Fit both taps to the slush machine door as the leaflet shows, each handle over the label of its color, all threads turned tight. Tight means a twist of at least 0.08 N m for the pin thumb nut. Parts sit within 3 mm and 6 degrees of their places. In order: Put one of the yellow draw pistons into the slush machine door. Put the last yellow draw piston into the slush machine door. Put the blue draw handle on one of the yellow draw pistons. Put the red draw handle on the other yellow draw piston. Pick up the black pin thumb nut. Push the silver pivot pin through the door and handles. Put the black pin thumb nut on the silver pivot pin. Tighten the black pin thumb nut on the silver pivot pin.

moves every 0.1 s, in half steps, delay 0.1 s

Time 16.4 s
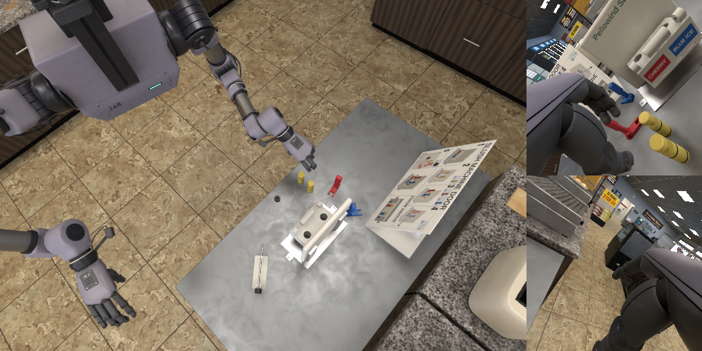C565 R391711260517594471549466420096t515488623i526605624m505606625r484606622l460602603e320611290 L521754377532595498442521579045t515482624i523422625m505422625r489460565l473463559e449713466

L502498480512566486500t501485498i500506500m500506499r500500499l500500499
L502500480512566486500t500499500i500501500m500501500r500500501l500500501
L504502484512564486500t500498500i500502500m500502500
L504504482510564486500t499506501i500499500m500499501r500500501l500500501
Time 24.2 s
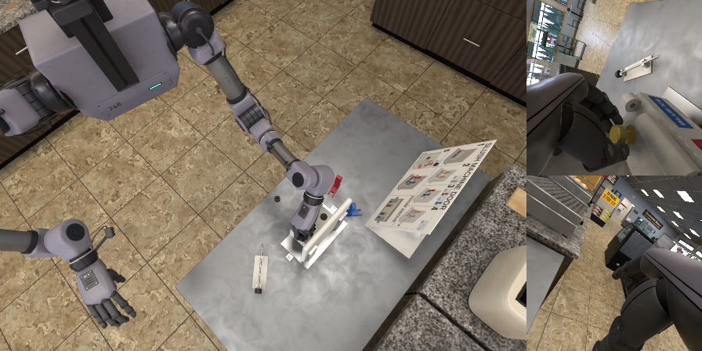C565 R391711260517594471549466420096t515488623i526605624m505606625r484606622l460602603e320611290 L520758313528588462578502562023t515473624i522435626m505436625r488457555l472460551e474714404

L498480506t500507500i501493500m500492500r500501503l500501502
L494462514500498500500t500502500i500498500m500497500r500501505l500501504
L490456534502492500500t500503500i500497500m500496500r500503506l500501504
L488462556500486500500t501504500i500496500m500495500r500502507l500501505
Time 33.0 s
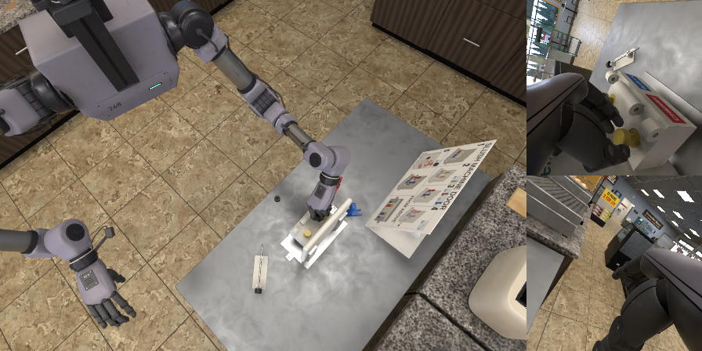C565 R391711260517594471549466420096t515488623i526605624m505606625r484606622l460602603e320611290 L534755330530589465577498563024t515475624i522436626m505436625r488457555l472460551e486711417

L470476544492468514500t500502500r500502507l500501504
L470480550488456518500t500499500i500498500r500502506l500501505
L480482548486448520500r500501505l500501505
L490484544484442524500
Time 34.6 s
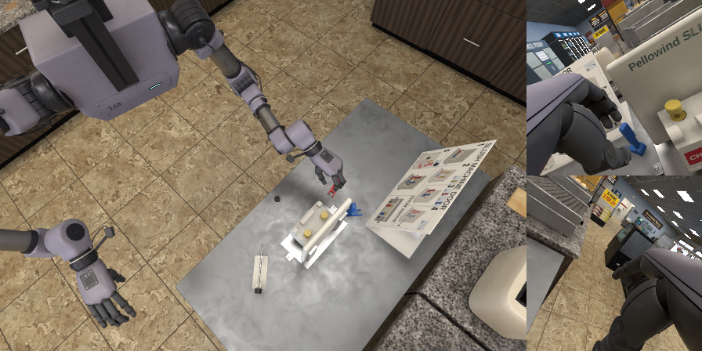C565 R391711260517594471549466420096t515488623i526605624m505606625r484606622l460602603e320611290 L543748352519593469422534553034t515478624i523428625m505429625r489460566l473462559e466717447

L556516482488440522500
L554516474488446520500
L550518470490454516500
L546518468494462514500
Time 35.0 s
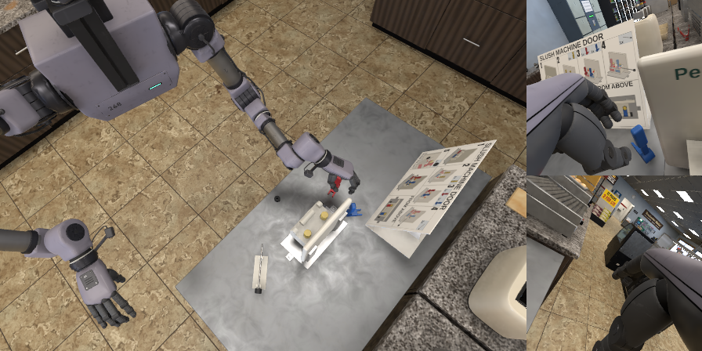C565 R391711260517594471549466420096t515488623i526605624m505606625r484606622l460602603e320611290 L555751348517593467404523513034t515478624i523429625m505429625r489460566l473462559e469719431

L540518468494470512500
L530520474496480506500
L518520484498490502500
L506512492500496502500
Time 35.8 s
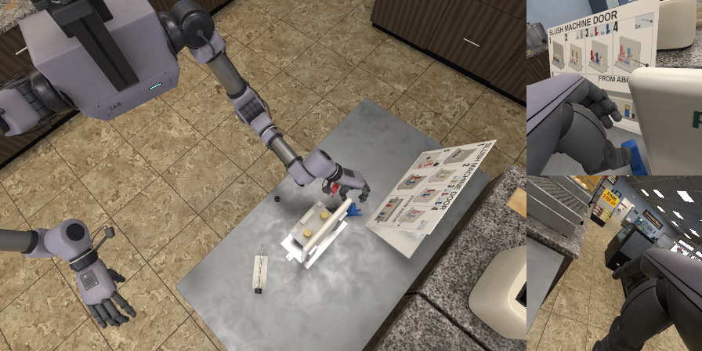C565 R391711260517594471549466420096t515488623i526605624m505606625r484606622l460602603e320611290 L563756341517593467401515493034t515478624i523428625m505429625r489460566l473462559e473716414

L504542494500502498500
L504546492
L502540492t500498500i500501500m500502500
L502530494t500499500m500501500
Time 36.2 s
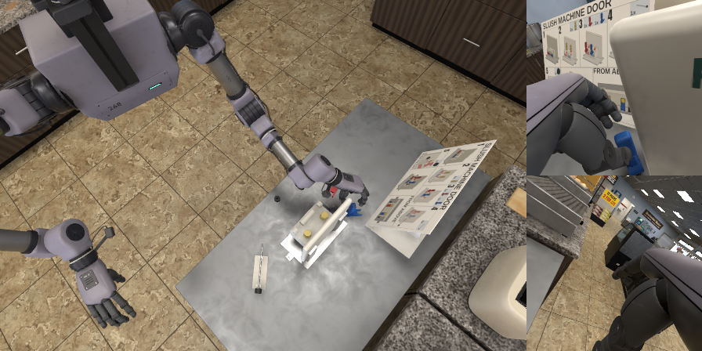C565 R391711260517594471549466420096t515488623i526605624m505606625r484606622l460602603e320611290 L564764340517593467401516494034t515478624i523429625m505429625r489460566l473462559e473716412

L502524496t501495499i500502500m500502499r500500499
L502514498t500499500i500501500m500501500r500500501
Lt500496500i500503500m500505500r500500501
Li500504500r500500501
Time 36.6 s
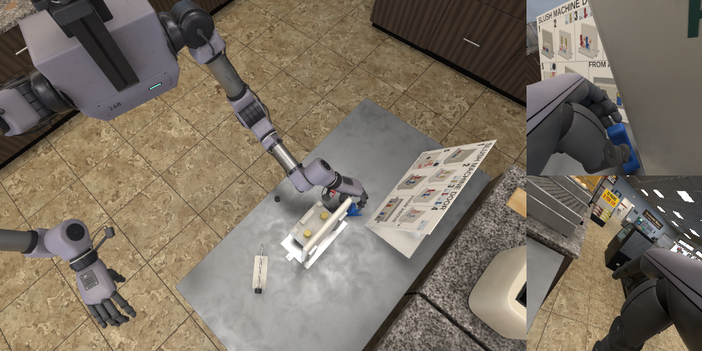C565 R391711260517594471549466420096t515488623i526605624m505606625r484606622l460602603e320611290 L564769339517593467401516494029t515475624i523430625m505431625r489460566l473462559e474715410

Lt500496500m500505500
Lt500496500i500504500m500505500
Lt500496500i500504500m500505500
Lt500496500i500504500m500505500
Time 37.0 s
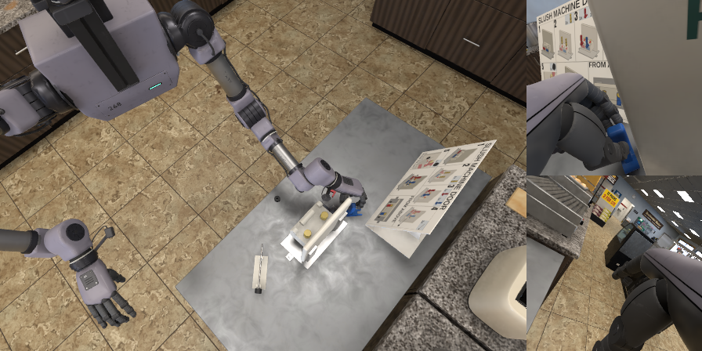C565 R391711260517594471549466420096t515488623i526605624m505606625r484606622l460602603e320611290 L564769339517593466401516494020t515471624i522435625m505438625r489460567l473462559e474715410

Lt500496500i500504500m500505500
Lt500496500i500504500m500505500
Lt500501500i500504500m500500499
Lt500499500i500501500m500502499
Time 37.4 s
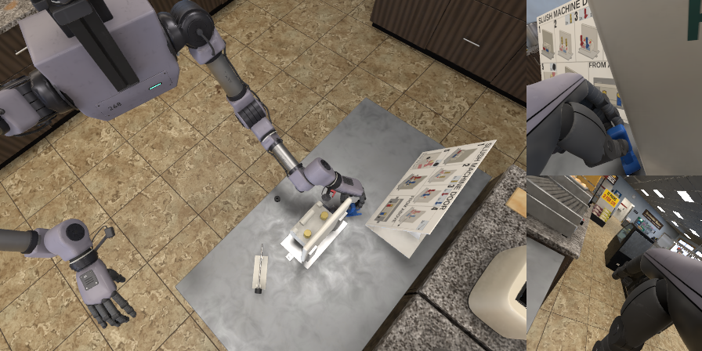C565 R391711260517594471549466420096t515488623i526605624m505606625r484606622l460602603e320611290 L564769339517593466401516494014t515469625i522439625m505441626r489460567l473462559e474715410

Lt501493498i500502499m500504498r500500499
L500496500t501486496i500503498m500506498r500500497l500500498
L498478502t501483495i500506498m500508497
L492458506500502500500t501485495r500500497l500500497
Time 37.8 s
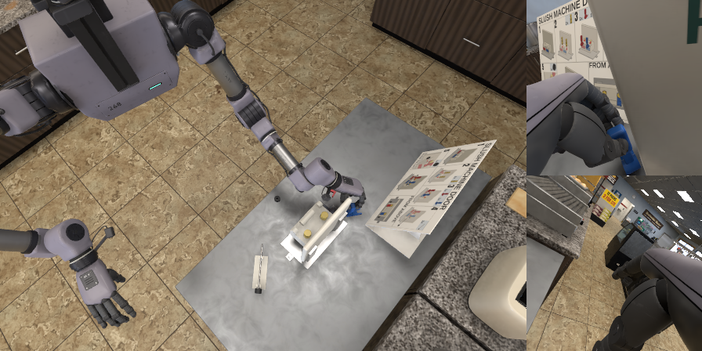C565 R391711260517594471549466420096t515488623i526605624m505606625r484606622l460602603e320611290 L564768339517593466401516494012t515468624i522439625m505442625r489460565l473462558e474716410

L484448514500504500500r500500497
L476442520500506500500r500500497l500500498
L468440524500510500500r500500497l500500498
L462438524500512500500
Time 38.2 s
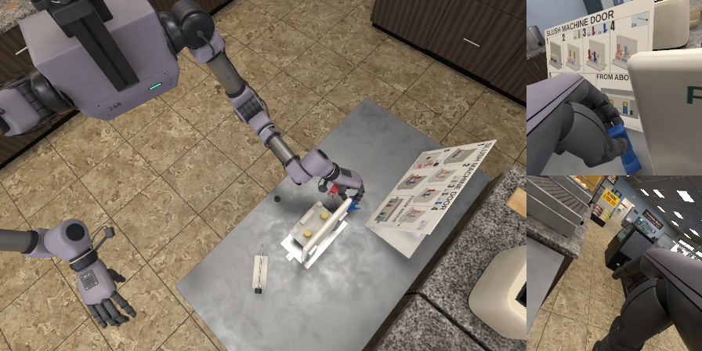C565 R391711260517594471549466420096t515488623i526605624m505606625r484606622l460602603e320611290 L559754343516592465401516498011t515467624i522439625m505442626r489460561l473462555e471718420

L456438524500512502500r500499497l500499498
L448438524500514502500
L440440525502518500500
L436444523502520500500r500499498l500499498
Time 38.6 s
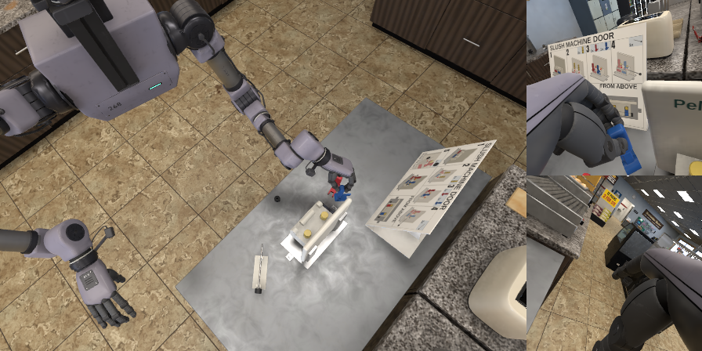C565 R391711260517594471549466420096t515488623i526605624m505606625r484606622l460602603e320611290 L549742348513593464402516507011t515467624i522439625m505442626r488459558l473461553e469719428

L424444521500522502500
L416448519500526502500
L404454517500532502500t501487496r500499499l500499499
L392462513500536502500
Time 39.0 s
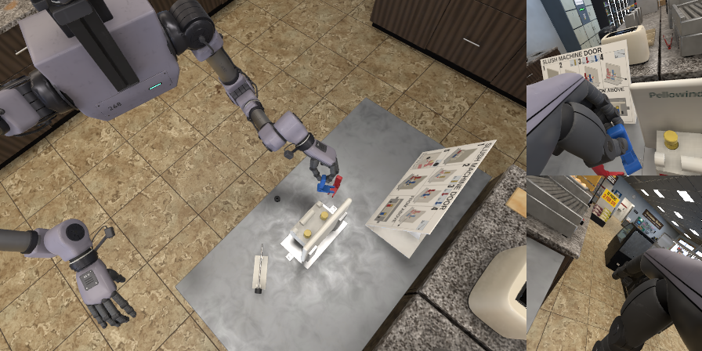C565 R391711260517594471549466420096t515488623i526605624m505606625r484606622l460602603e320611290 L529729353505593463405516528011t515467624i522439625m505442626r488458556l472460552e461719441

L388474505500540502500
L390486495500544502500
L392502481500548502500
L406520465500550502500
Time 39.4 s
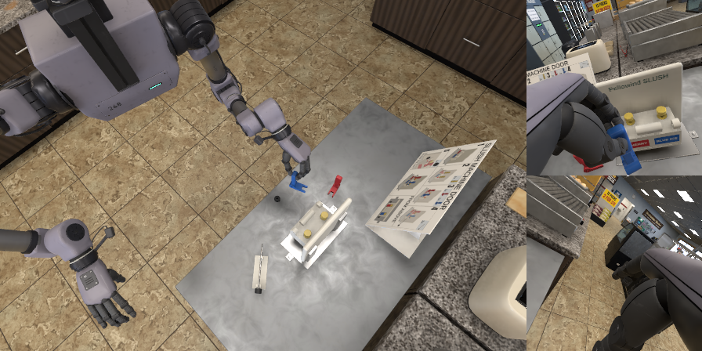C565 R391711260517594471549466420096t515488623i526605624m505606625r484606622l460602603e320611290 L507726353495593464416516552011t515467624i522440625m505442626r488457556l472459551e449721444

L438538445500548502500
L475550432498544502500
L511548432498532502500
L532540442500520502500
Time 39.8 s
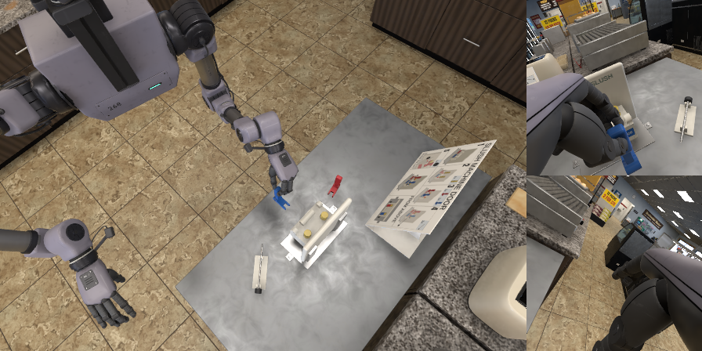C565 R391711260517594471549466420096t515488623i526605624m505606625r484606622l460602603e320611290 L496734342482593467438515577011t515467624i522440625m505442626r488457556l472459551e441722436

L532530458500510500500
L524522474
L512514488
L506504494
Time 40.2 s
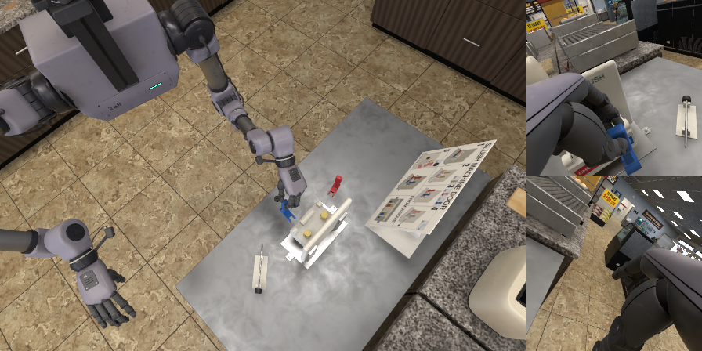C565 R391711260517594471549466420096t515488623i526605624m505606625r484606622l460602603e320611290 L502740334480593469443515581011t515467624i522440625m505442626r488457556l472459551e450722430

L502500498
hold
L500500500500502500500
L504502492500510496500
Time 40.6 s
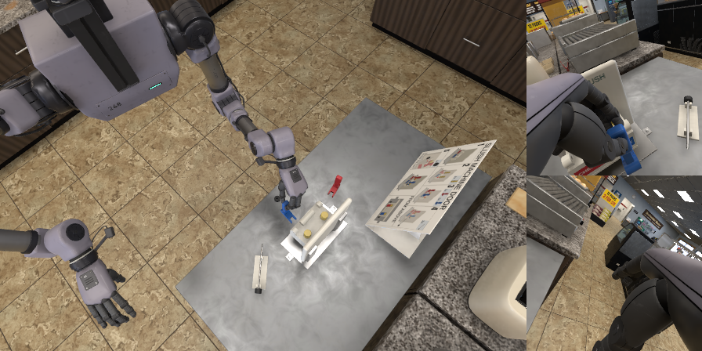C565 R391711260517594471549466420096t515488623i526605624m505606625r484606622l460602603e320611290 L502740334480593469443515581011t515467624i522440625m505442626r488457556l472459551e450722430

L508504486502518494500
L508502486502514496500
L506500492
L504500498
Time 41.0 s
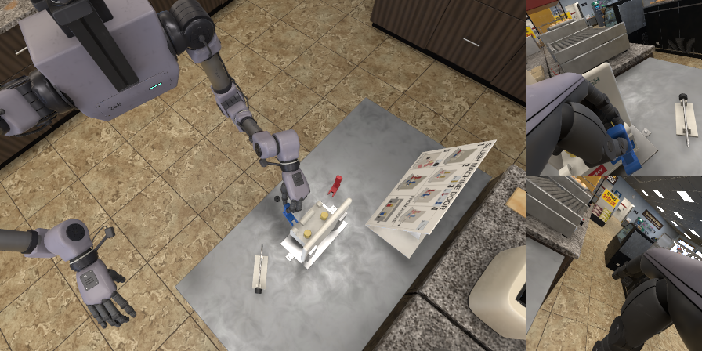C565 R391711260517594471549466420096t515488623i526605624m505606625r484606622l460602603e320611290 L503741331480594471452516586011t515467624i522440625m505442626r488457556l472459551e454722428

L506500500500496500500
L506500498500490500500
L500500492500486500500
L498500484500478500500
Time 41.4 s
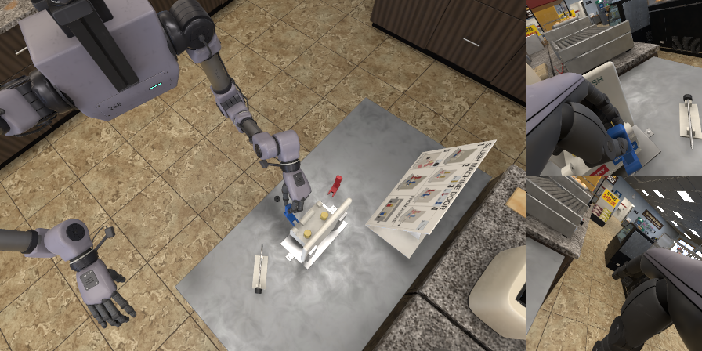C565 R391711260517594471549466420096t515488623i526605624m505606625r484606622l460602603e320611290 L505741331481594471448516584011t515467624i522440625m505442626r488457556l472459551e454722427

L500498480500474498500
L498498488500484498500
L498500496
hold
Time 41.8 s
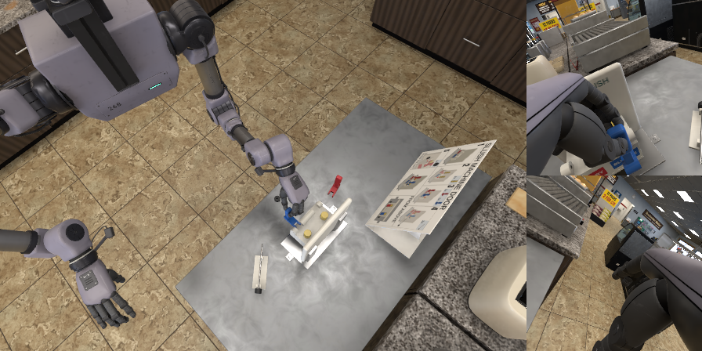C565 R391711260517594471549466420096t515488623i526605624m505606625r484606622l460602603e320611290 L504741328486594468437516576011t515467624i522440625m505442626r488457556l472459551e446723421

hold
L508500494500498502500
L518502486498496502500
L522500482498494502500
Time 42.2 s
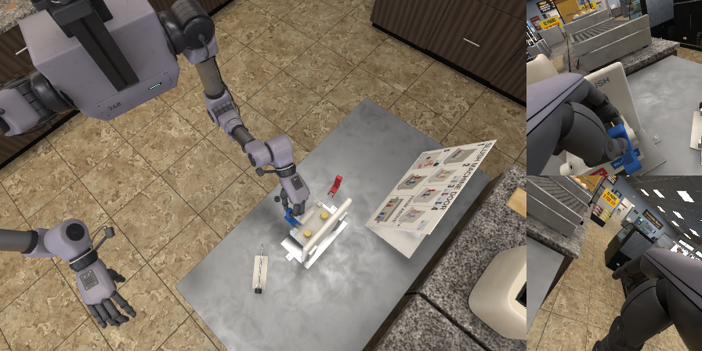C565 R391711260517594471549466420096t515488623i526605624m505606625r484606622l460602603e320611290 L506741327485594468436516575011t515467624i522440625m505442626r488457556l472459551e446723420

L520500482
L518500484500498500500
L518500484
L516500482
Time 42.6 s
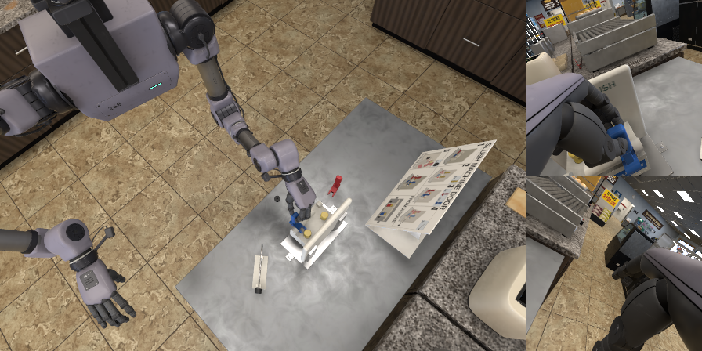C565 R391711260517594471549466420096t515488623i526605624m505606625r484606622l460602603e320611290 L510741322486593467434516573011t515467624i522440625m505442626r488457556l472459551e451722416

L516500482
L514500486
L512502490
L506502494
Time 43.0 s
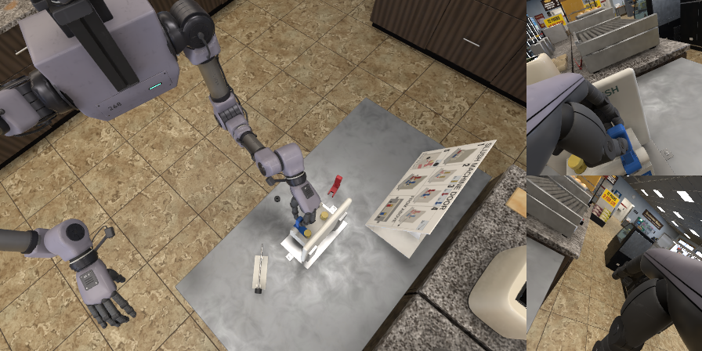C565 R391711260517594471549466420096t515488623i526605624m505606625r484606622l460602603e320611290 L513741319486593467434516573011t515467624i522440625m505442626r488457556l472459551e453721413

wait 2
Lt500490497i500505498m500506497
Lt500497499i500502499m500502499
Lt500501500i500499500m500499500
hold
Li500499500m500499500
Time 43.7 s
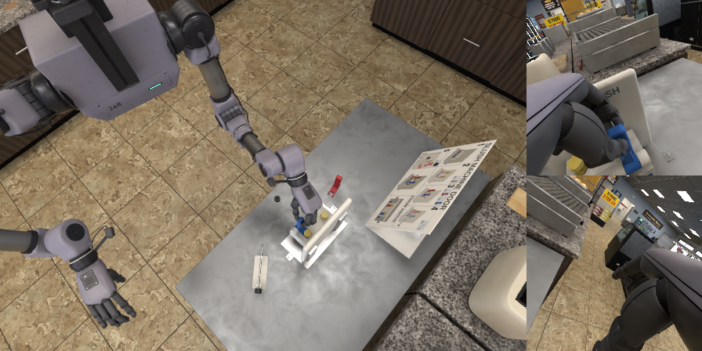C565 R391711260517594471549466420096t515488623i526605624m505606625r484606622l460602603e320611290 L514741319486593467434516573014t515469624i522438625m505440626r488457556l472459551e454721413

L500498500t500501500i500499500m500499500
L500478500t500503500i500497500m500497500
L502458502500502498500t500507500i501493500m500491500r500501503l500501502
L510456510500514494500r500502506l501502505
L518464520500526490500t500501500i500499500m500498500r500503507l501502506
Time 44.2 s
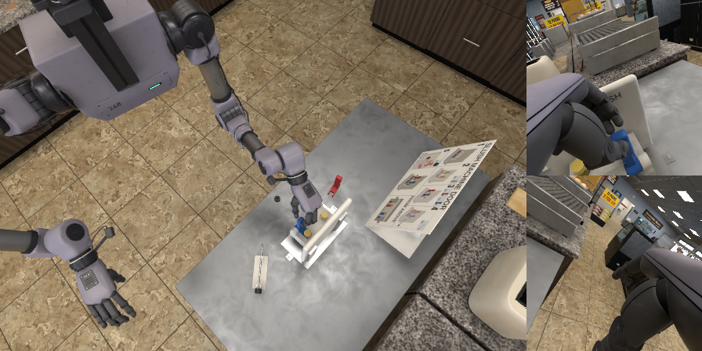C565 R391711260517594471549466420096t515488623i526605624m505606625r484606622l460602603e320611290 L514736319486593467436517575024t515473624i522434625m505435626r488458557l472460552e457721413

L528476534500530486500t500501500i500499500m500498499r500501506l500502505
L532488544502532486500t500503500i500497500m500496499r500500504l500501504
L534500548502532488500m500495500r500500503
L538504552500532488500
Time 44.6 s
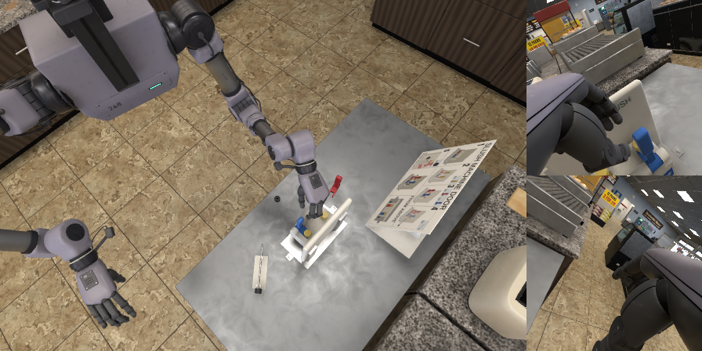C565 R391711260517594471549466420096t515488623i526605624m505606625r484606622l460602603e320611290 L519731326488595471453521586028t515475624i522432625m505432625r489460564l473462558e468719422

L540508554500532488500
L542512552500532486500
L544516554500532486500
L545520562502534486500
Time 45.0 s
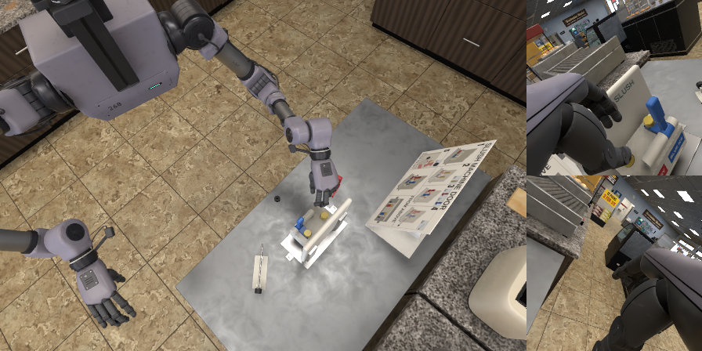C565 R391711260518594471549466420096t515488623i526605624m505606625r484606622l460602603e320611290 L529734339492596474481524595034t515478624i523429625m505428626r489460566l473462559e489707444

L549524568502538484500
L555532574500542482500
L561538579500546482500
L559542579502548480500
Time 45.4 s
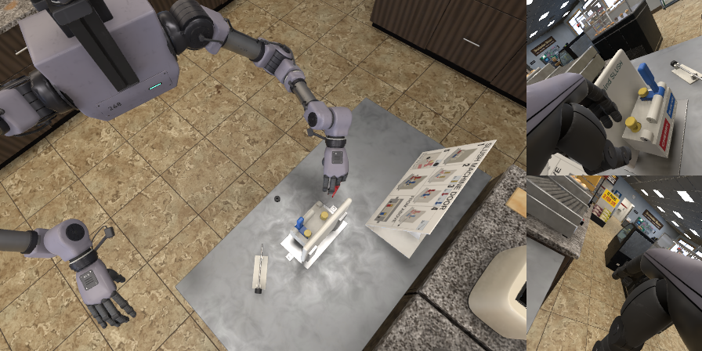C565 R391711260518594471549466420096t515488623i526605624m505606625r484606622l460602603e320611290 L539739352497597476509524597034t515478624i523429625m505428626r489460566l473462559e500695454

L551544568502546480500
L542544554502540484500
L530542536502534486500
L518538520502526490500
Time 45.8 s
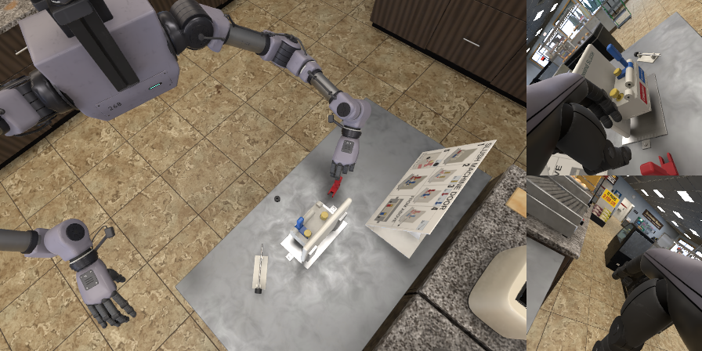C565 R391711260517594471549466420096t515488623i526605624m505606625r484606622l460602603e320611290 L551748367503597478543519588034t515478624i523429625m505428626r489460566l473462559e505689452

L510536510502516492500
L504526502500508496500
L502516500
hold
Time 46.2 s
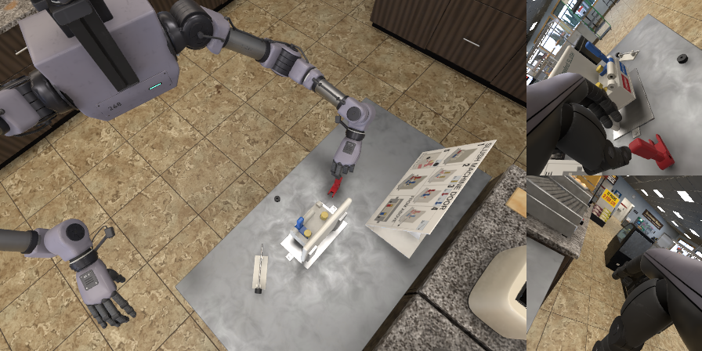C565 R391711260517594471549466420096t515488623i526605624m505606625r484606622l460602603e320611290 L554756370505597477556516581034t515478624i523429625m505428626r489460566l473462559e505693446

hold
hold
L500522496
L502542494502502498500
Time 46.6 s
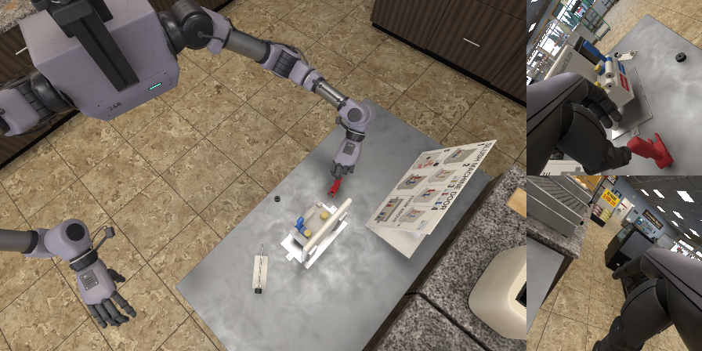C565 R391711260517594471549466420096t515488623i526605624m505606625r484606622l460602603e320611290 L554757370506597477556516581034t515478624i523429625m505428626r489460566l473462559e505693445

L500546494
L500540496t500498500i500501500m500502500
L500532498t500499500m500501500
L502524496t500495499m500503499
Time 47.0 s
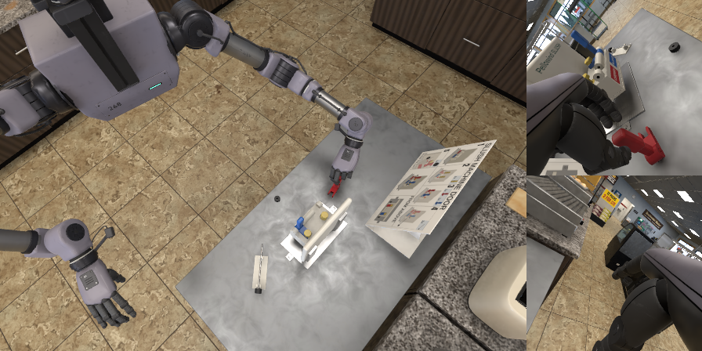C565 R391711260517594471549466420096t515488623i526605624m505606625r484606622l460602603e320611290 L554766369506597478557515581033t515477624i523429625m505429626r489460566l473462559e503697438

L502512498t500499500m500502500
Lt500496500i500504500m500505500
hold
Lt500497500i500504500m500505500
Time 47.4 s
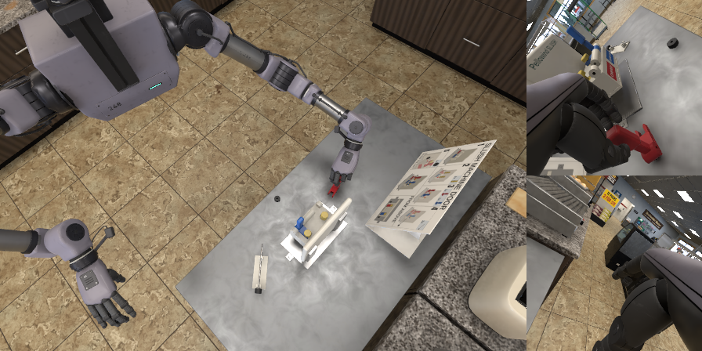C565 R391711260517594471549466420096t515488623i526605624m505606625r484606622l460602603e320611290 L554769369506597478557515581027t515474624i522432625m505433625r489460566l473462559e503698435

Lt500497500i500504500m500505500
Lt500497500i500504500m500505500
Lt500497500i500504500m500505500
Lt500497500i500504500m500505500
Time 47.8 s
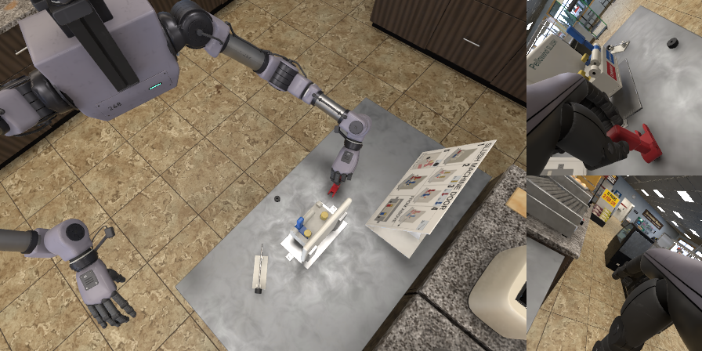C565 R391711260517594471549466420096t515488623i526605624m505606625r484606622l460602603e320611290 L554768369506597478557515581018t515470624i522436625m505439625r489460566l473462559e503698435

Lt500497500i500504500m500505500
Lt500501500i500504500m500500499
Li500504500
Lt500499500i500501500m500502499
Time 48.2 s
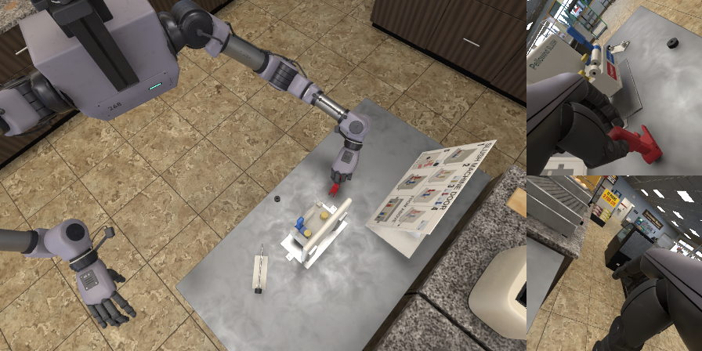C565 R391711260517594471549466420096t515488623i526605624m505606625r484606622l460602603e320611290 L554768369506597478557515581014t515470624i522440625m505441626r489460566l473462559e503698435

L500498500t500492498i500501499m500505499r500500499
L500480500500496500500t501486496i500503498m500507498r500500497l500500498
L498462500500492500500t501484495i500506498m500508497
L490458498500486500500r500500497l500500497
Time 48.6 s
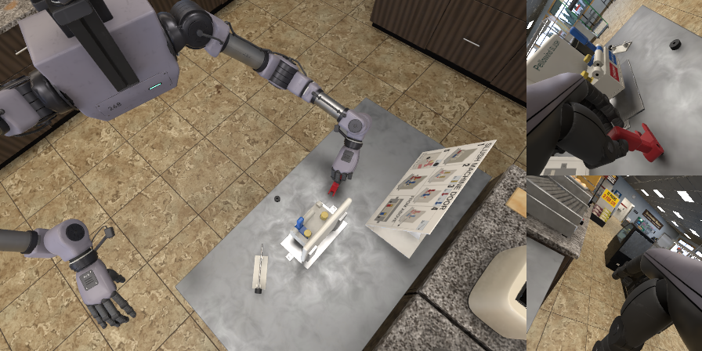C565 R391711260517594471549466420096t515488623i526605624m505606625r484606622l460602603e320611290 L554765369507597478555515582012t515468624i522441625m505442625r489460564l473462558e503697437

L482460496500480500500r500500497
L472462494500476500500l500500498
L466464492498474500500r500500497l500500498
L460464488498472500500
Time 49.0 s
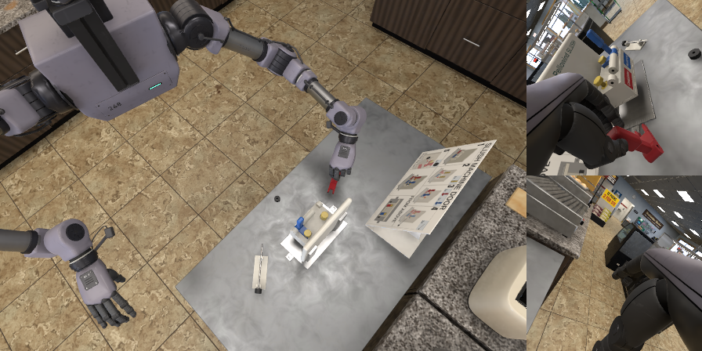C565 R391711260517594471549466420096t515488623i526605624m505606625r484606622l460602603e320611290 L550757368510597480542514590011t515468624i521441625m505443625r489460561l473462556e502695450

L456466488500470502500r500499497l500500498
L450466484500466502500
L444464482498462500500t501487496r500499498l500499498
L438464479498462500500
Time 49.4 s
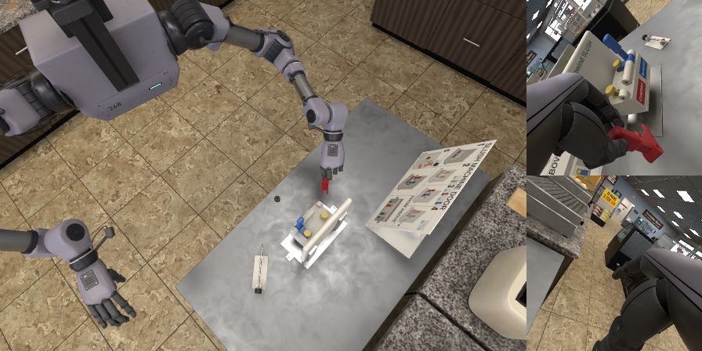C565 R391711260517594471549466420096t515488623i526605624m505606625r484606622l460602603e320611290 L540749365514598483519514597011t515468624i521441625m505443625r488459558l473462554e498692462

L436464477498460500500m500508496r500499499l500499498
L444470478498462500500
L452476480500464500500
L460480482500468500500r500499499l500499499
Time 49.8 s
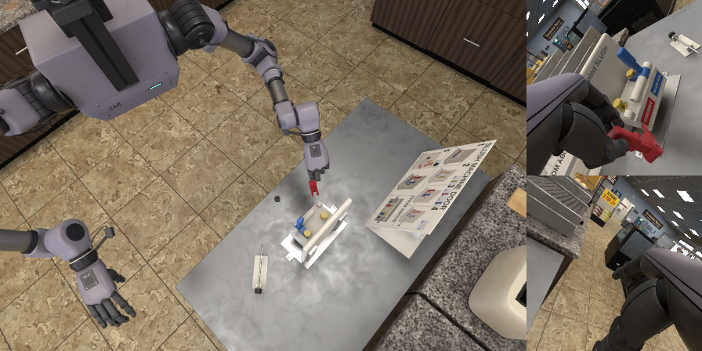C565 R391711260517594471549466420096t515488623i526605624m505606625r484606622l460602603e320611290 L527742360518597487491515598011t515468624i521441625m505443625r488458557l473461552e484701465

L464482482500472500500
L468486484500474500500
L470490482500474500500
L474494480502476498500
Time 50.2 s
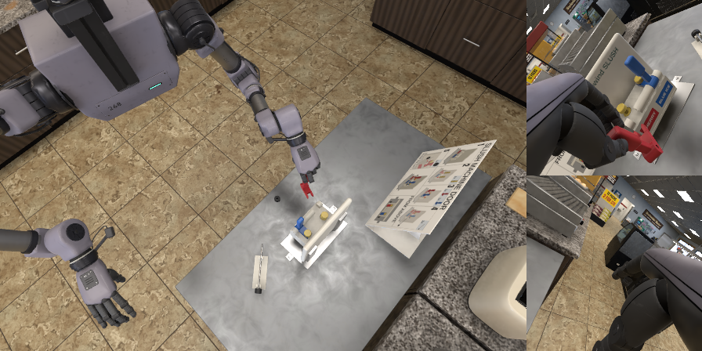C565 R391711260517594471549466420096t515488623i526605624m505606625r484606622l460602603e320611290 L519738357521597490469516594011t515468624i521441625m505443625r488457556l472460551e467715454

L480498478502476498500
L488502478500474500500
L496508478500476500500
L504512478502484500500
